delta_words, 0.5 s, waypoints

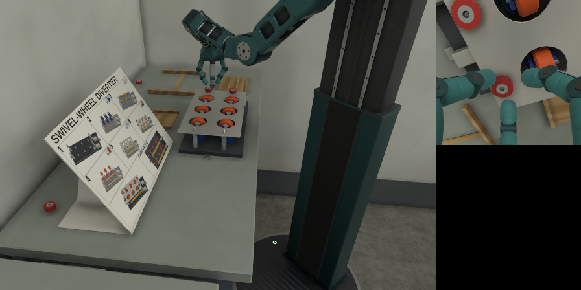R -18 503 1210, 0 100 1, -85 0 -53, 33, tips 0 -24 151, 21 12 151, -23 13 152. Base. Camera 632, 0 55 84, 100 -1 0

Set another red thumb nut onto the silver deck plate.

R right 111 down 3 near 151 ccw 34 open 4t500497501i502502500m500500500
